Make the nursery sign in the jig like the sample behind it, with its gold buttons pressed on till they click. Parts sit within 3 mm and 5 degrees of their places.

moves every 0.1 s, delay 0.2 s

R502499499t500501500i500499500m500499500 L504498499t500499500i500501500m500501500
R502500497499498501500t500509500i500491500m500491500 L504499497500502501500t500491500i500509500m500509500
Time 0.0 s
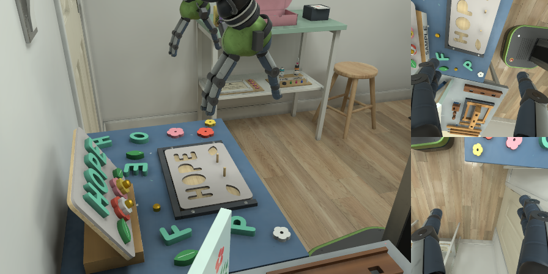C530 R497576518500600500408500460126t500425646i512574647m488574647e564498496 L521568405500600500592500539126t500575645i512426647m488426647e582472392

R502501493499494501500t500512500i500488500m500488500 L505502493501504502500t500488500i500512500m500512500
R502504485497487503500t500511499i500489499m500489499 L506507485502509503500t500489500i500511500m500511500
R503507476495479504500t500510499i500490499m500490499 L508512475503515505500t500489500i500511500m500511500
R505509466493469506500t500511500i500489500m500489500 L510516463504523508500t500489500i500511500m500511500
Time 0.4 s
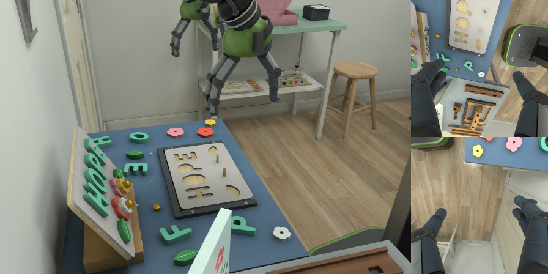C530 R497576517500600499410499457111t500435646i512563647m488563647e565499496 L521569404499600500593501537111t500565646i512436647m488436647e583473391

R507510457493459507500t500512500i500488500m500488500 L514518454504529510500t500489500i500511500m500511500
R512508452493451507500t500512500i500488500m500488500 L518517447503534511500t500489500i500511500m500511500
R517506449494446506500t500512500i500488500m500488500 L523513444502536510500t500489500i500511500m500511500
R522502451496443506500t500512500i500488500m500488500 L527508443500537510500t500489500i500511500m500511500
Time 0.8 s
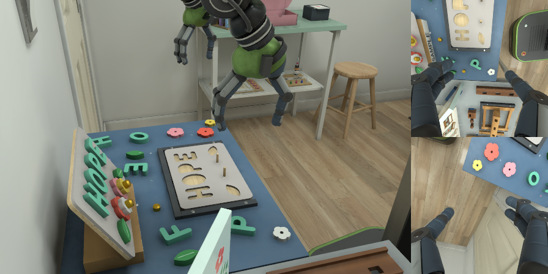C530 R498580506495599491431490429084t500449645i512550647m488550647e572504491 L523574392491599506599508512085t500552646i512449647m488449647e590483387

R526499454498442505500t500507500i500494500m500494500 L531502444498537509500t500489500i500511500m500511500
R529495457501442505500t500507500i500494500m500494500 L535497445496536507500t500489500i500512500m500512500
R531492460503442504500t500504500 L539491446494536505500t500488500i500512500m500512500
R533489462505442504500t500507499i500495499m500495499 L545486446493537503500t500495500i500504500m500504500
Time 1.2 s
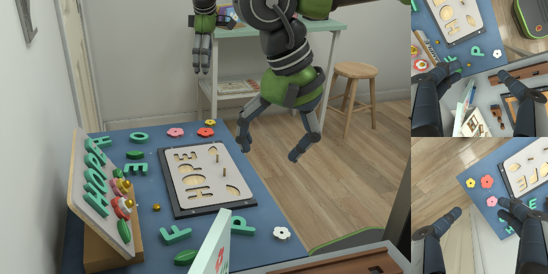C530 R505580489498599483488483402060t500461645i512538647m488538647e588511486 L531577374484598512594519472058t500538646i512463647m488463647e605497380

R535487464506442504500t500515497i500488498m500488498 L551482446491537501500t500492498i500506499m500506499
R535485467507444504500t500503500i500497500m500497500 L556479448490537498500t500495500i500505500m500505500
R534484470507448505500t500496501i500502501m500502501 L559476451489535494500t500492498i500506499m500506499
R529485474506455504500 L556476458489530492500t500485496i500512497m500512497
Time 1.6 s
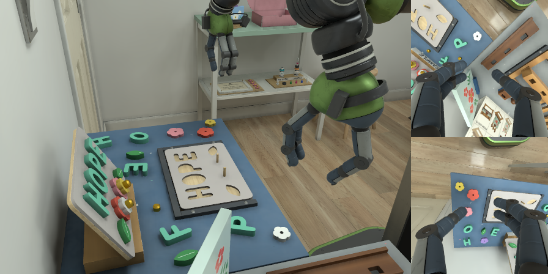C530 R515577477503599489551490415040t500473644i512529645m488529645e605515484 L545572356485598511573519435039t500528645i512472647m488472647e623507378

R524487479505463504500 L550478466491525491500t500497499i500503499m500503499
R518490485504473503500i500501500m500501500 L538482475493518493500t500505502i500498501m500498501
R512493490503482502500 L527487484495513494500
R508496494501490501500 L516492491
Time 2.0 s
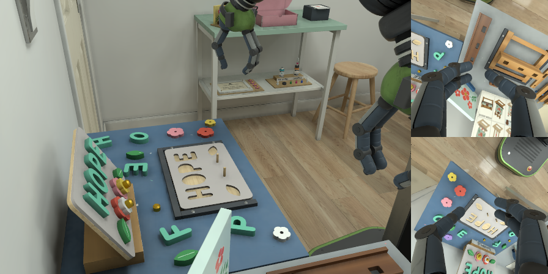C530 R524572468501600498586498450050t500466645i512533647m488533647e620516487 L563565342495600504548506413022t500519643i512479645m488479645e638513379

R504498497500495501500 L509496496498504498500
hold
hold
hold
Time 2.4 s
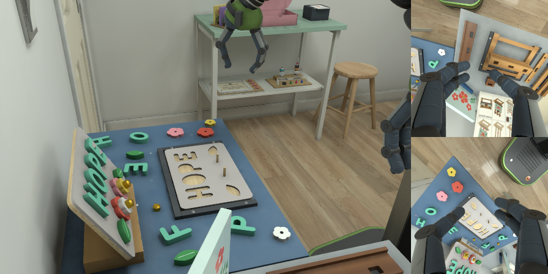C530 R526571466500600500592500461050t500466645i512533647m488533647e624515489 L568562338500600501541501409032t500525646i512476647m488476647e643514379

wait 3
R502499501
L501499501
hold
R501499500
hold
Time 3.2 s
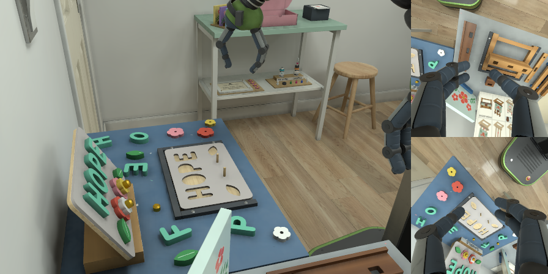C530 R526571466500600500592500461050t500466645i512533647m488533647e624515489 L568562338500600500540500409032t500525646i512476647m488476647e644514380

hold
B501499500
B505494500
B512486500
B521476500
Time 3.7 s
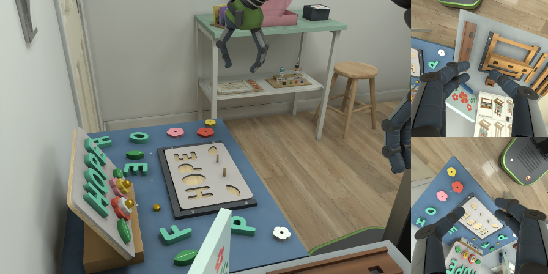C530 R526571466500600500592500461050t500466645i512533647m488533647e624515489 L568562338500600500540500409032t500526646i512476647m488476647e644514380

B529467500
B535459500
B539454500
B542451500
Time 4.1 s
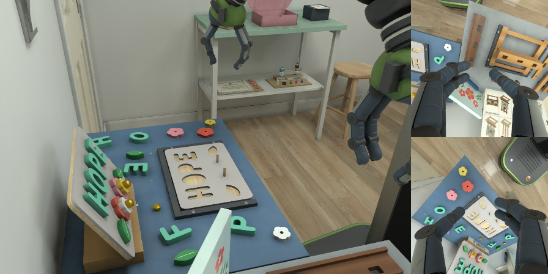C530 R514571472499600500592501461050t500466645i512533647m488533647e613515494 L556562344499600500540501409032t500526646i512476647m488476647e633514385

B543450500
B541451500
B538455499
B534460499
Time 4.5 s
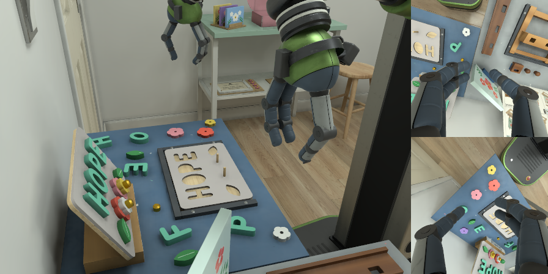C530 R488571485500600500592500461050t500466645i512533647m488533647e589515506 L530562357500600500540500409032t500526646i512476647m488476647e609514397

B529467500
B522475500
B513484500
hold
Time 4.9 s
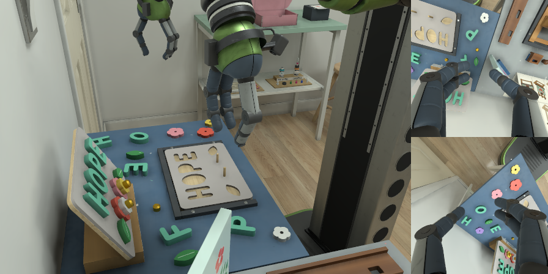C530 R469571495500600500592500461050t500466645i512533647m488533647e569515516 L511562367500600500540500408032t500526646i512476647m488476647e589514407

hold
hold
hold
hold
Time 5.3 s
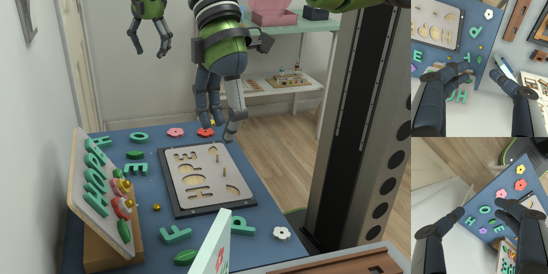C530 R467571496500600500592500461050t500466645i512533647m488533647e565515519 L509562368500600500540500408032t500526646i512476647m488476647e584514409

hold
hold
hold
hold
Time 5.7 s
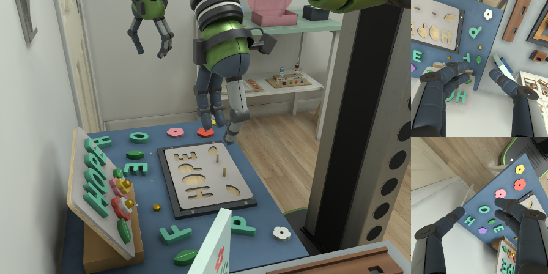C530 R466571496500600500592500461050t500466645i512533647m488533647e564515518 L508562368500600500540500408032t500526646i512476647m488476647e584514409

hold
hold
hold
hold
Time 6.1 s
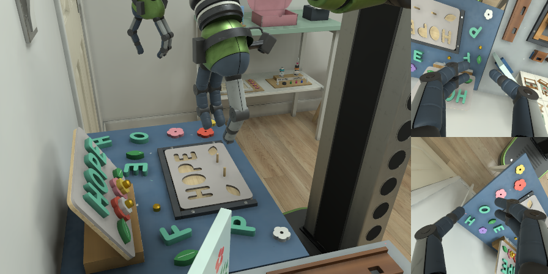C530 R467571496500600500592500461050t500466645i512533647m488533647e565515518 L509562368500600500540500408032t500526646i512476647m488476647e584514409

L500500501
R501504501e500505500 L501504501e500505500
R502512501e500513500 L502512501e500512500
R502521500e500521500 L502521500e500521500
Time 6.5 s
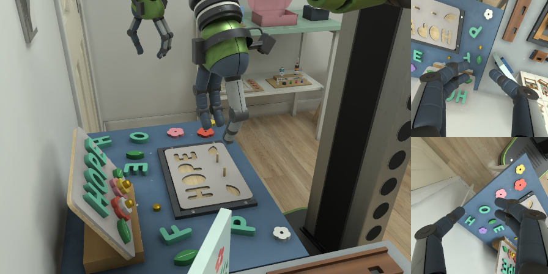C530 R466571496500600500592500461050t500466645i512533647m488533647e564515518 L508562368500600500540500408032t500526646i512476647m488476647e584514409

R501529500e499526500 L501529500e499526500
R500532500e499528500 L501532500e499528500
R500532500e499528500 L500532500e499528500
R501529500e499528500 L501529500e500528500
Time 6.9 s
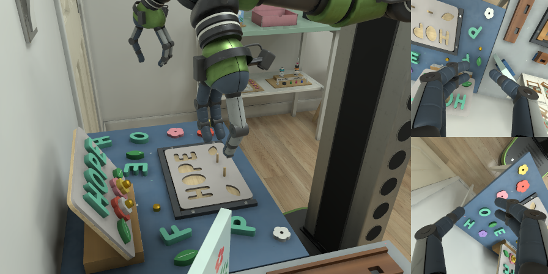C530 R467580496500600500592500461050t500466645i512533647m488533647e565523518 L508571368500600500540500408032t500526646i512476647m488476647e584521409

R501528500e500528500 L501528500e500528500
R502527500e500528500 L502527500e500528500
R501527501e499528500 L501527500e499528500
R501523501e499528500 L501523501e499528500
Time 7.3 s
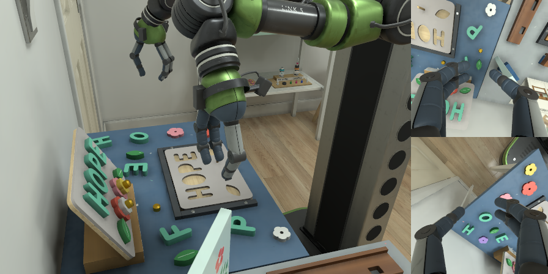C530 R467588496500600500592500461050t500466645i512533647m488533647e565530518 L508580368500600500540500408032t500526646i512476647m488476647e584528409

R501516501e499524500 L501516501e499523500
hold
R501502500 L501502500
hold
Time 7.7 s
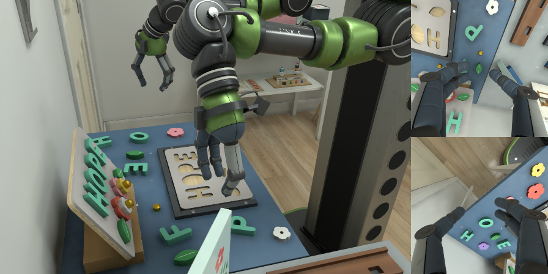C530 R467596496500600500592500461050t500466645i512533647m488533647e565539518 L508587368500600500540500408032t500526646i512476647m488476647e584537409

hold
L485504505
L470509507
L462524501
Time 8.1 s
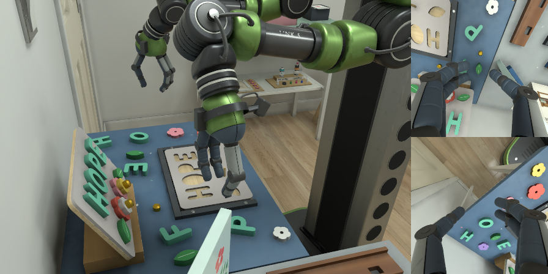C530 R467596496500600500592500461050t500466645i512533647m488533647e565540518 L508587368500600500540500408032t500526646i512476647m488476647e584539409

L464540490
L475553479
L486557474
L495553478
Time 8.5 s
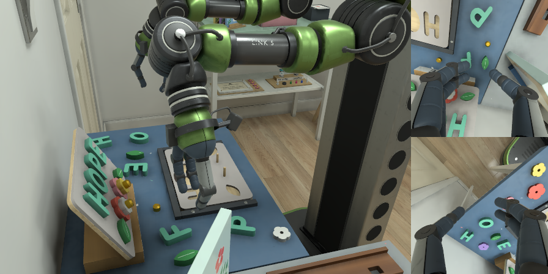C530 R467596496500600500592500461050t500466645i512533647m488533647e565540518 L497596368500600500540500408032t500526646i512476647m488476647e574536407

L499545485
L501529493
hold
hold
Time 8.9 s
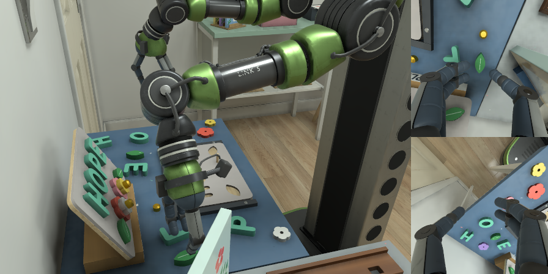C530 R467596496500600500592500461050t500466645i512533647m488533647e565540518 L494613361500600501540500408032t500526646i512476647m488476647e566533403

L501501500
hold
hold
hold
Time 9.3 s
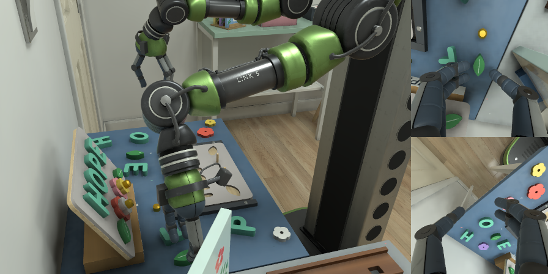C530 R467596496500600500592500461050t500466645i512533647m488533647e565540518 L494615360500600500540500408032t500526646i512476647m488476647e565533403

L501507500
L501513500
L501518500
L501516500
L501511500
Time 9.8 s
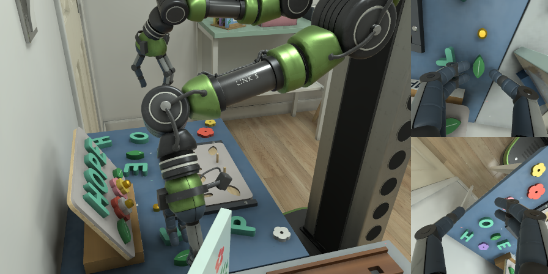C530 R467596496500600500592500461050t500466645i512533647m488533647e565540518 L494618360500600500540500408032t500526646i512476647m488476647e564532402

hold
hold
hold
hold
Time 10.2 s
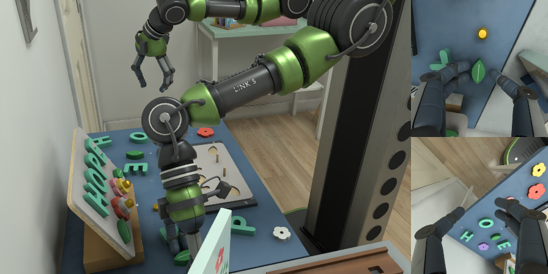C530 R467596496500600500592500461050t500466645i512533647m488533647e565540518 L494622360500600500540500408032t500526646i512476647m488476647e562531402

Lt500495500i500505500m500505500
hold
Lt500495500i500505500m500505500
Lt500495500i500505500m500505500
Lt500495500i500505500m500505500
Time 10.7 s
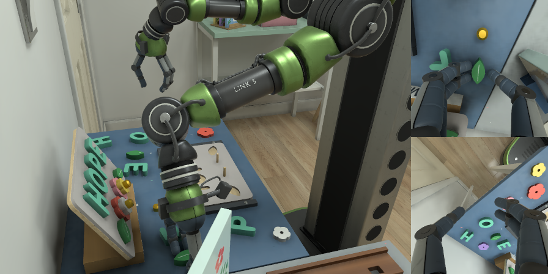C530 R467596496500600500592500461050t500466645i512533647m488533647e565540518 L494622360500600500540500408025t500521646i512480647m488480647e562531402

Lt500495500i500505500m500505500
Lt500499500i500501500m500501500
Lt500494497i500504498m500504498
Lt500489495i500508497m500508497
Lt500486494i500510496m500510496
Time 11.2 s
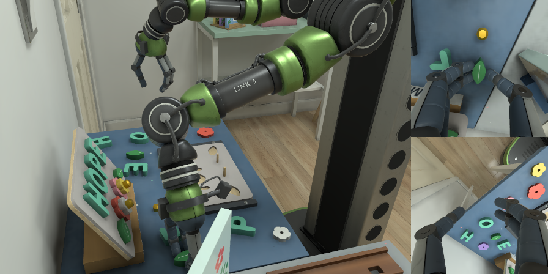C530 R467596496500600500592500461050t500466645i512533647m488533647e565540518 L494622360500600500540500408018t500518646i512483647m488483647e562531402

L502494504500503500500t500488495i500510496
L505485509500508500500i500511496m500510496
L511481520500517500500
L518484532500528500500
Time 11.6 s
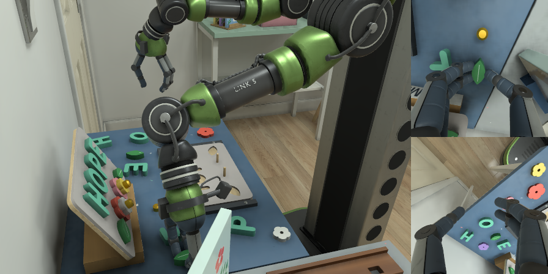C530 R467596496500600500592500461050t500466645i512533647m488533647e565540518 L494622360500600500540500408015t500516645i512483646m488484646e563531402

L523490542500536500500
L526495547500541500500
L526497548500542500500
L526498549500543500500
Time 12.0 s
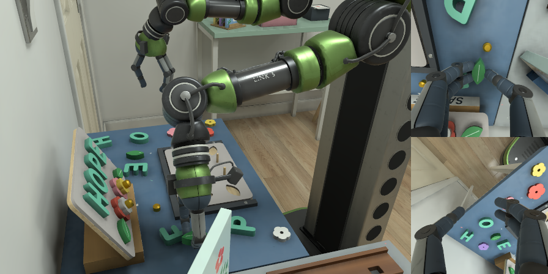C530 R467596496500600500592500461050t500466645i512533647m488533647e565540518 L499617369500600500515500401015t500516645i512483646m488484646e577537408

L525498549500543501500
L526498549500543501500
L526498548500542501500
L526498548500542500500
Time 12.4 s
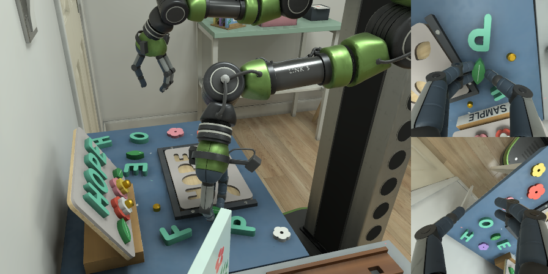C530 R467596496500600500592500461050t500466645i512533647m488533647e565540518 L507616385501600500467500406015t500516645i512483646m488484646e596540414

L524500543501538500500
L519505535501531500500
L513508524501521500500
hold
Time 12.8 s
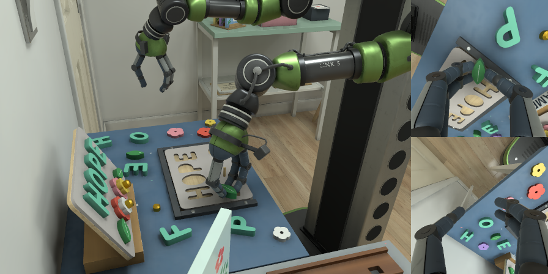C530 R467596496500600500592500461050t500466645i512533647m488533647e565540518 L515615400500600499427500431015t500516645i512483646m488484646e612540415

hold
hold
hold
hold
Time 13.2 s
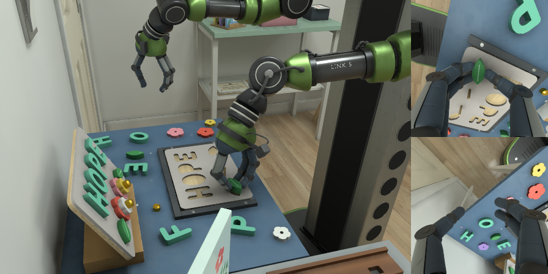C530 R467596496500600500592500461050t500466645i512533647m488533647e564540518 L519618406500600500416500446015t500516645i512483646m488484646e617539414

L500500501500499500500
L499501501500498500500
L499503502
L499504501
L500506501
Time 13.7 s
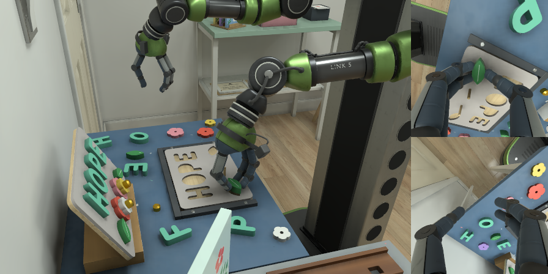C530 R467596496500600500592500461050t500466645i512533647m488533647e564540518 L518618407500600500416500445015t500516645i512483646m488484646e616539414

L501506500
hold
L501502500
hold
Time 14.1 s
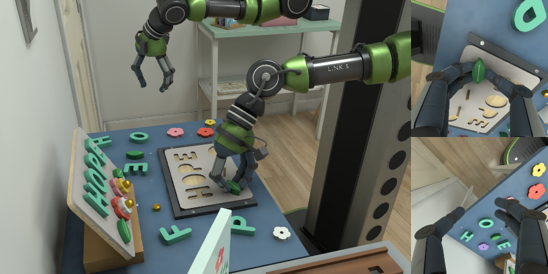C530 R467596496500600500592500461050t500466645i512533647m488533647e564540518 L518620407501600500417500444015t500516645i512483646m488484646e615540414

hold
L501501500t500492497i500508497m500508497
L501500500t500497499i500503499m500503499
L501499500t500501500i500499500m500499500
Lt500502500i500498500m500498500
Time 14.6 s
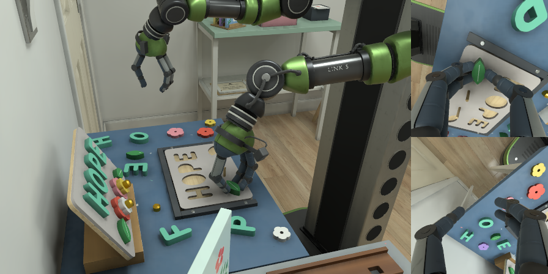C530 R467596496500600500592500461050t500466645i512533647m488533647e564540518 L518620407500600500417500444016t500516645i512483646m488484646e615540414

L502497500t500503500i500497500m500497500
L502494499t500504500i500496500m500496500
L501488494t500512500i500488500m500488500
L501483485t500514500i500486500m500486500
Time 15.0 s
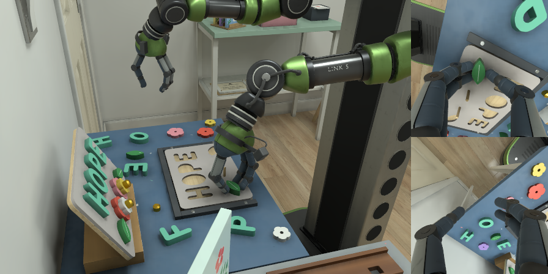C530 R467596496500600500592500461050t500466645i512533647m488533647e564540518 L518619407501600500417500444021t500519645i512481646m488481646e615540414

L500483469
L501488455500501500500t500506500
L500492445
L501496443500501501500
